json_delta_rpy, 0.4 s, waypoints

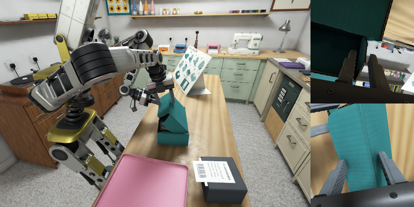R 453 -38 158, 25 9 -96, 97 0 25, 56. L 434 47 104, 94 3 -34, -5 100 -4, 22. Base. Camera 465 -660 514, -9 86 -51, 100 9 -2

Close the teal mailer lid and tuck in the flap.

{"right": {"position": {"x": 1.0, "y": -1.0, "z": -1.0}, "rotation": {"roll": -0.2, "pitch": -0.3, "yaw": 0.2}}, "left": {"position": {"x": 16.3, "y": 55.7, "z": 56.8}, "rotation": {"roll": -5.0, "pitch": 18.7, "yaw": -4.4}, "grip": 0.05}}
